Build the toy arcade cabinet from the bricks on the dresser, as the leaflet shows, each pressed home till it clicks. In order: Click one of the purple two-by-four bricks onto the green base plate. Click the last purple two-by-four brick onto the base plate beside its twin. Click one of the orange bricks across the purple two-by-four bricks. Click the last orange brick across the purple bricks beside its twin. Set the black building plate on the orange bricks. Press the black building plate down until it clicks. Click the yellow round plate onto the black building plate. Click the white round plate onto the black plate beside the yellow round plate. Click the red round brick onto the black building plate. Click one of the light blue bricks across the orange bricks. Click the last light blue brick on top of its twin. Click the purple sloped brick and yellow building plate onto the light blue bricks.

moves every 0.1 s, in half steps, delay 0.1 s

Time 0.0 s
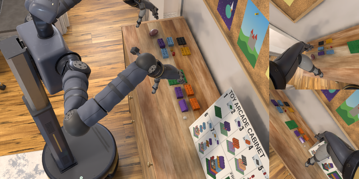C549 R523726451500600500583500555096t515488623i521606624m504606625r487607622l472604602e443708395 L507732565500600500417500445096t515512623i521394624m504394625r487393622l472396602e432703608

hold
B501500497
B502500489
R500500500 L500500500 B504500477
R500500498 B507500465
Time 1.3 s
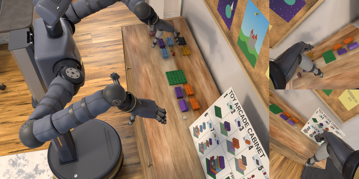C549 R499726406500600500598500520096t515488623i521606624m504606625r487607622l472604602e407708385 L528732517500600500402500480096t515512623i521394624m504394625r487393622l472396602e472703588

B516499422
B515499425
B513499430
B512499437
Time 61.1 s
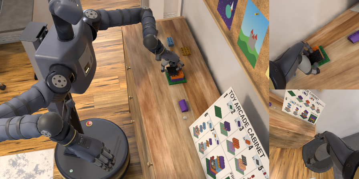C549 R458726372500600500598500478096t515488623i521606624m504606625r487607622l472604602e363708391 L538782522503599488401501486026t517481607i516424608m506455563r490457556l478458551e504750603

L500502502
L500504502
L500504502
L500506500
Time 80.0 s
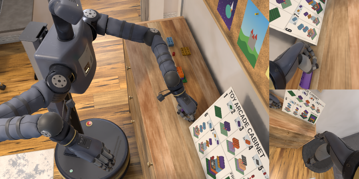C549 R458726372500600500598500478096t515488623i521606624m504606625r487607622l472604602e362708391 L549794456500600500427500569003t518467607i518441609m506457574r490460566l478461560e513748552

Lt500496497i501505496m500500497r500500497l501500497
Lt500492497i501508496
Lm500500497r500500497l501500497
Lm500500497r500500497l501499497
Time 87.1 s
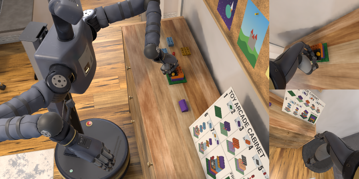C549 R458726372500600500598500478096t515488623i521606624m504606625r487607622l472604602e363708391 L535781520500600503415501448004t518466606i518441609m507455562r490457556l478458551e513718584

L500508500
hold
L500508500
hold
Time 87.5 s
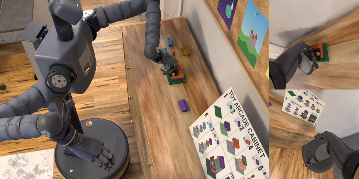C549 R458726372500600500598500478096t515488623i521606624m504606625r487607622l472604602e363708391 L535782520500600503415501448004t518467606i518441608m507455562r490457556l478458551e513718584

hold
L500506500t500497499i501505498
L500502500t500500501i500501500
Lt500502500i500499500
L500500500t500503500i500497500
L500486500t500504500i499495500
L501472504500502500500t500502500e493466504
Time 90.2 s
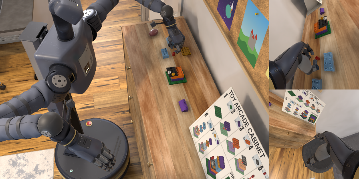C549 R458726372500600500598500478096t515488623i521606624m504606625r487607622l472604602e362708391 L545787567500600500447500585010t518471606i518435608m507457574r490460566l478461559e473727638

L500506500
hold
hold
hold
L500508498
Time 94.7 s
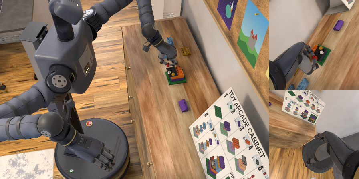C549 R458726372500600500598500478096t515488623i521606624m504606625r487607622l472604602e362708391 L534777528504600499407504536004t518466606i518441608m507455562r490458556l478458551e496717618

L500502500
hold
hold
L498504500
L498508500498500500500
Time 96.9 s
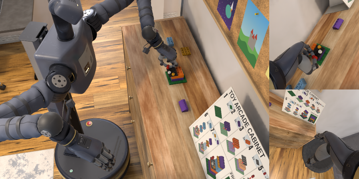C549 R458726372500600500598500478096t515488623i521606624m504606625r487607622l472604602e362708391 L534780528504600498407505536004t518466606i518441608m507455562r490458556l478458551e497719618

hold
L500504500
L500508500
L500510500
hold
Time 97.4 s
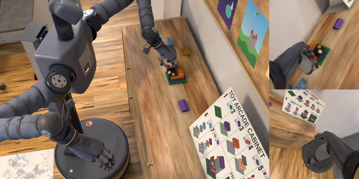C549 R458726372500600500598500478096t515488623i521606624m504606625r487607622l472604602e362708391 L534781528504600498407505536004t518466606i518441608m507455562r490458556l478458551e497719618

L500508500
hold
L500508500
Lt500492497i502510494r500499500
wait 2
L500504500t500496498i501506497
L500502500t501500500i500500501
Lt500502500i500499500r500501500
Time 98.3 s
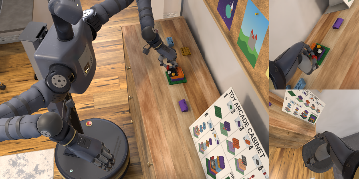C549 R458726372500600500598500478096t515488623i521606624m504606625r487607622l472604602e362708391 L534781528504600498407505536004t518466606i518441608m507455562r490457556l478458551e497720617

L500500500t500503500i500497500
L500488500t500504502i500497500
L500474500t500503500
L500464500t500501500i500498500m500501503r500501502l500501501e494476500
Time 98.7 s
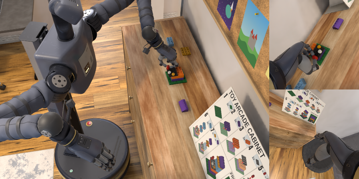C549 R458726372500600500598500478096t515488623i521606624m504606625r487607622l472604602e362708391 L534780528504600498407505536009t518470606i518437608m507455562r490458556l478458551e497719618

L500466502m500501506r500503503l501502505
L500478500r500501506l501501504
L500492500m500500506
Lm500500506r500500503l500501504
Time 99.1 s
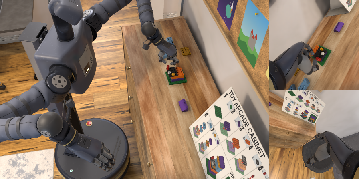C549 R458726372500600500598500478096t515488623i521606624m504606625r487607622l472604602e363708391 L534774528504600498407505536010t518471606i518436608m507456569r490460562l479460555e496716618

Lr500500502l500501504
Lr500500502l500500501
Lt500503505i499495506m499500505
Lt500513514i499483515m499496523r500499501
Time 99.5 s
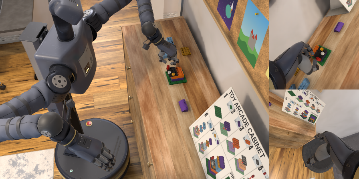C549 R458726372500600500598500478096t515488623i521606624m504606625r487607622l472604602e363708391 L534774528504600498407505536010t518471606i518435608m507456574r490460564l478461558e496716618

Lt501525518i501468516m498473544r500500502l500500501
Lt500533511i503467507m499449543
Lt497527503i505482501m500449525l500500502
Li505493499m503464506l501500501
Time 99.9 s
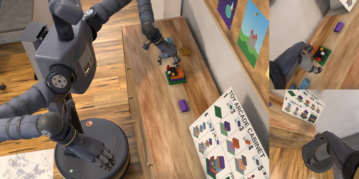C549 R458726372500600500598500478096t515488623i521606624m504606625r487607622l472604602e363708391 L534774528504600498407505536077t518502625i519399625m504419624r490460566l478460558e496716618

Lt498506499i504497500m502483500
Lt499502499
Lm500498500
L500498500t500492501i500507501m500504500
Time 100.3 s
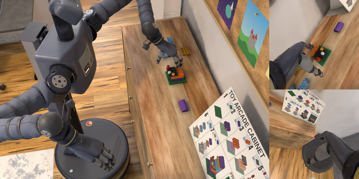C549 R458726372500600500598500478096t515488623i521606624m504606625r487607622l472604602e363708391 L534774528504600498407505536096t515511623i524394624m506394625r490460566l479460559e496716618

L500486502t500484501i500514501m500512500
L500474508500504500500t500486501i500513500m500512500
L498470524500518502500t500494500i500504500m500511500
L497476545501534502500t500498500i500503500m500505500
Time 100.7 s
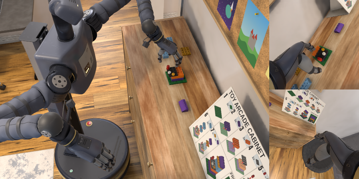C549 R458726372500600500598500478096t515488623i521606624m504606625r487607622l472604602e363708391 L534771529504600498408504538075t515497624i524409625m506406625r490460566l479460559e495715619

L496484563501546502500t500498500i500501500m500499500
L496494573501554502500t500499500i500502500m500502500
L497502576500558500500
L497508576502558500500
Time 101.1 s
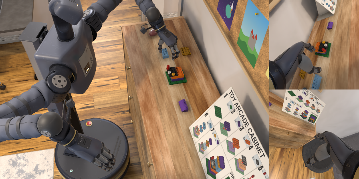C549 R458726372500600500598500478096t515488623i521606624m504606625r487607622l472604602e363708391 L533768543501600498426502568071t515495624i524410625m506409625r490460566l479460559e482719632

L497514576502558500500
L495520575502558500500
L497526569502556500500
L496532563504550501500
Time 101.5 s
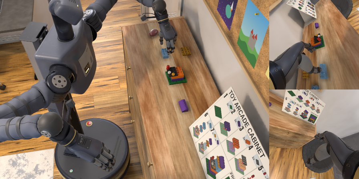C549 R458726372500600500598500478096t515488623i521606624m504606625r487607622l472604602e363708391 L532771559501600499460502592070t515496624i524410626m506411625r490460566l479460559e470726639

L496536547502538500500
L498536531502524500500e496498501
L500530516502514500500
L500522506
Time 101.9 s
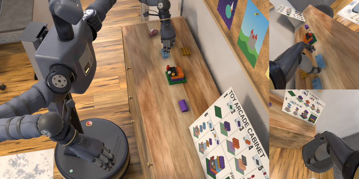C549 R458726372500600500598500478096t515488623i521606624m504606625r487607622l472604602e363708391 L531779568500600500483500599070t515496624i524410626m506411625r490460566l479460559e468727641

L500516502
L500510500
L500506500
hold
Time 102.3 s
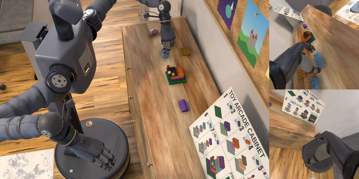C549 R458726372500600500598500478096t515488623i521606624m504606625r487607622l472604602e362708391 L531782569500600500485500599070t515496624i524410626m506411625r490460566l479460559e468727640

hold
L500500500
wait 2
L502502499500502500500
L505504497
L505510497500502500500
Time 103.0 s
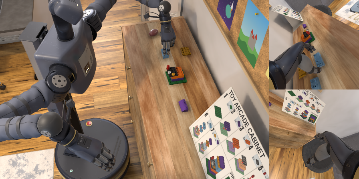C549 R458726372500600500598500478096t515488623i521606624m504606625r487607622l472604602e362708391 L531782568500600500486500599070t515496624i524410626m506411625r490460566l479460559e469728640

L502514499500502500500
L502520500
L502522500
L502520499
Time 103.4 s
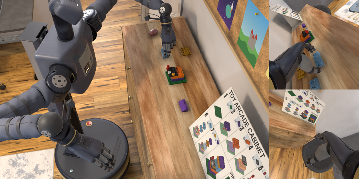C549 R458726372500600500598500478096t515488623i521606624m504606625r487607622l472604602e362708391 L532786568500600500487500599070t515496624i524410626m506411625r490460566l479460559e470728640

L500518498
L498512500
L500506500
hold
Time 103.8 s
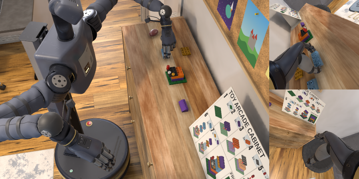C549 R458726372500600500598500478096t515488623i521606624m504606625r487607622l472604602e362708391 L532789568500600500487500599070t515496624i524410626m506411625r490460566l479460559e471728639

L500500500
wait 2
Lt500491500i500508500m500508500
Lt500489500i500511500m500511500
Lt500498500i500500499m500501500
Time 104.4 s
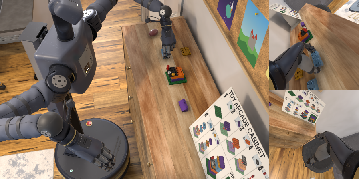C549 R458726372500600500598500478096t515488623i521606624m504606625r487607622l472604602e362708391 L532789568500600500487500599062t515491624i524415626m506415626r490460566l479460559e471728639

Lt500493500i499500500m500501499r500500499
Lt500486499i499503500m500504499r500500497l500500497
Lt501483498i499508500m500508498
L500492500t501485499i500508500r500500497
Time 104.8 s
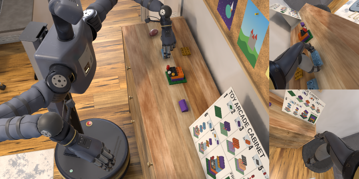C549 R458726372500600500598500478096t515488623i521606624m504606625r487607622l472604602e362708391 L532789568500600500487500599059t515489624i523414625m506415625r490460564l479460557e471728639

L500478500t501483498i500511499m500511498r500500497l501499498
L503458488r500500497l501499498
L510440469r500500497l500499498
L521434443i499509500m499510499r500500497l500500498
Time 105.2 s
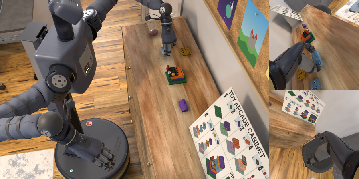C549 R458726372500600500598500478096t515488623i521606624m504606625r487607622l472604602e362708391 L533783566500600500487500599058t515489624i524416625m507416625r491460561l479459554e471728639

L531436417
L539448396500498500500t501481498r500499498l500499498e579460440
L543460387e579458432
L543476389500498500500e577470425
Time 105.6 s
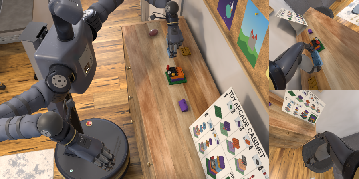C549 R458726372500600500598500478096t515488623i521606624m504606625r487607622l472604602e362708391 L540770548500600500486500599059t515489624i523416625m506416625r491460558l479459552e483722631

L537492394500498500500r499499499l500500499e569478423
L531508413
L524518438499498498500
L515526465r500498499
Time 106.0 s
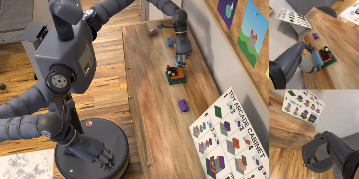C549 R458726372500600500598500478096t515488623i521606624m504606625r487607622l472604602e362708391 L548769527499600501485499599059t515489624i523416625m506416625r490459557l478458551e498716615

L506524485
L500518498
L500512502
L500508502
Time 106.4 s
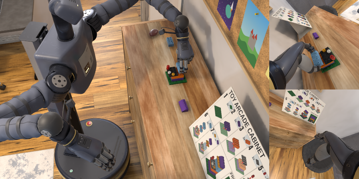C549 R458726372500600500598500478096t515488623i521606624m504606625r487607622l472604602e363708391 L549774524500600500485500599059t515489624i523416625m506416625r490457556l478458551e501718611

hold
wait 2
L498502500500500502500t501471495i499514499m500514498r500500501
L496504499499502504500t502459489i499521497m500521495
L498504500499502504500t503458489
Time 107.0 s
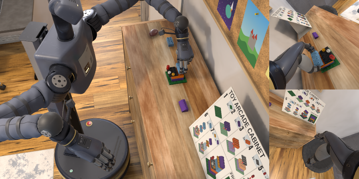C549 R458726372500600500598500478096t515488623i521606624m504606625r487607622l472604602e363708391 L549775524500600500484500599058t515489624i523416625m506416625r490457556l478458551e501719611

Lt503457488i499522496m499522494r500500499
L500502500
hold
hold
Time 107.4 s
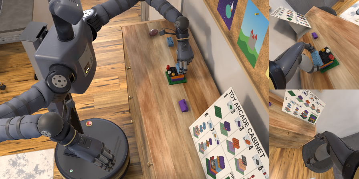C549 R458726372500600500598500478096t515488623i521606624m504606625r487607622l472604602e363708391 L549776524498600499485500599057t515489624i524417625m506417625r490457556l478458551e502719611

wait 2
L498502501500498500500
L496504501502494500500
L496504501
L498506500
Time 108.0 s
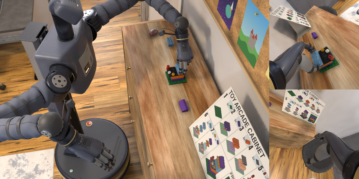C549 R458726372500600500598500478096t515488623i521606624m504606625r487607622l472604602e363708391 L548776524498600500483500599057t514489624i524417625m506417625r490457556l478458551e501719611

L500508500
L500512500t505457488i498521497
L500518500
L500524500
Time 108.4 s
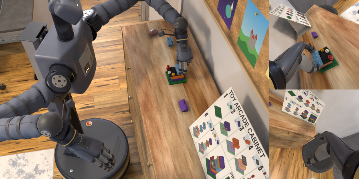C549 R458726372500600500598500478096t515488623i521606624m504606625r487607622l472604602e363708391 L548777524498600500483500598057t514489624i524417625m506417625r490457556l478458551e501719611

L500530500
L500534502e503504497
L500536502
hold
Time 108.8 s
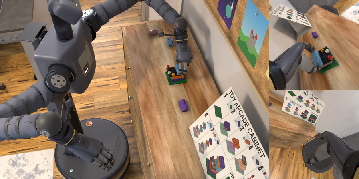C549 R457726372500600500598500478096t515488623i521606624m504606625r487607622l472604602e362708391 L548777524499600499483500598057t514489624i523417625m506417625r490457556l478458551e501719611

hold
hold
L500538502
L500540502
hold
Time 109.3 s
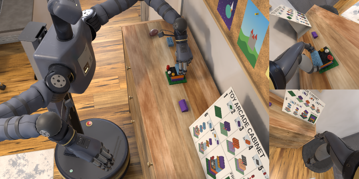C549 R457726372500600500598500478096t515488623i521606624m504606625r487607622l472604602e362708391 L548778523499600499483501598057t514490624i523418625m506418624r490457556l478458551e501719611

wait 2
L501520502
L501504504
L500504502
L500504502
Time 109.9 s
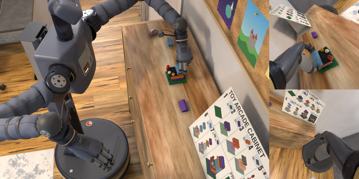C549 R458726372500600500598500478096t515488623i521606624m504606625r487607622l472604602e362708391 L548777524498600500483500599057t514490624i523418625m506418624r490457556l478458551e501719611

hold
Lt503456487
hold
hold
L500500502
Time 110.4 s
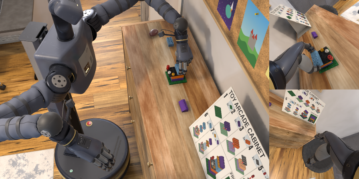C549 R458726372500600500598500478096t515488623i521606624m504606625r487607622l472604602e363708391 L548777524498600500483500598057t515490624i523417625m506418624r490457556l478458551e501719611

L500496500
L500494500
L500492500t502457488m500521495
hold
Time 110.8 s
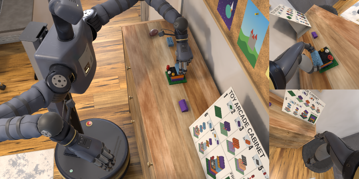C549 R458726372500600500598500478096t515488623i521606624m504606625r487607622l472604602e363708391 L548776524498600500483499599057t515489624i523417625m506417625r490457556l478458551e501719611

hold
hold
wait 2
L502498500500500494500
L502496500499500487500
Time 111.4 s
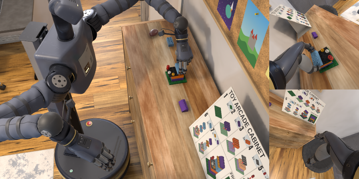C549 R458726372500600500598500478096t515488623i521606624m504606625r487607622l472604602e363708391 L548776524498600500483499599057t514489624i523417625m506417625r490457556l478458551e501719611

L500498502499500489500
L498502500500500494500
L500502500499500496500
L500502500
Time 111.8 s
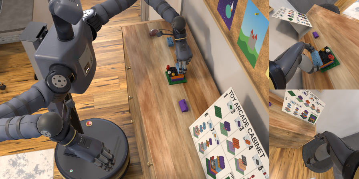C549 R458726372500600500598500478096t515488623i521606624m504606625r487607622l472604602e363708391 L548776524505600500483501598057t514489624i523417625m506417625r490457556l478458551e500718613

hold
hold
hold
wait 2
L498504500
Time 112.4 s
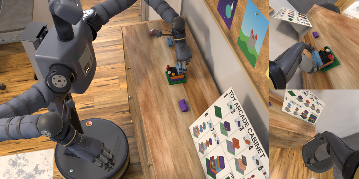C549 R458726372500600500598500478096t515488623i521606624m504606625r487607622l472604602e362708391 L548776524506600499483502598057t514489624i523417625m506417625r490457556l478458551e500718613

L496506499
L496506499
L498506500
L500508500
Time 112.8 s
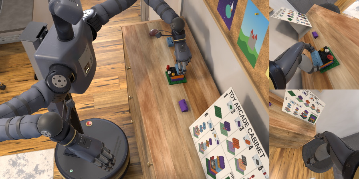C549 R458726372500600500598500478096t515488623i521606624m504606625r487607622l472604602e362708391 L548777524506600499483502598057t514489624i523417625m506417625r490457556l478458551e500719613

L500512500
L500518500
L500526500
L500534502e503504497
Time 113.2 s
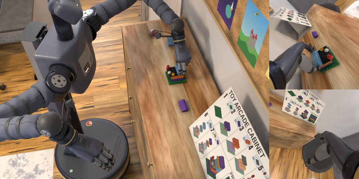C549 R457726372500600500598500478096t515488623i521606624m504606625r487607622l472604602e363708391 L548778524507600499483502598057t514489624i523417625m506417625r490457556l478458551e500719613

L500538502501500502500
L500534502t505456488
hold
hold
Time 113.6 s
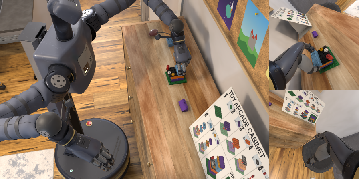C549 R457726372500600500598500478096t515488623i521606624m504606625r487607622l472604602e362708391 L548779524507600499482503598057t513489624i523418625m506417624r490457556l478458551e500719613

L501518502t504466493i499515498m500516497
L500504502t501488499i500505500m500506499
L500502502t500501500i500499500m500499500
L500500502t500502500i500498500m500498500
L500486502t499503500i500497500m500497500
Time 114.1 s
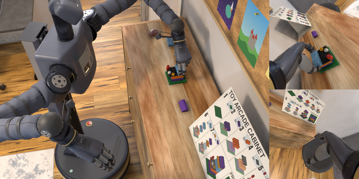C549 R458726372500600500598500478096t515488623i521606624m504606625r487607622l472604602e362708391 L548779524506600499482502598060t513491624i524416625m506416624r490457556l478458551e500719613

L499470506t500503500i500496500m500497500
L499458529t501507499i500493500m500493500r500502504l500501504
L495458561501500502500t501504500i500497500m500496501r500501504l500501503
L492470597501502504500t501501500m500500501r500502507l501502506e450502559
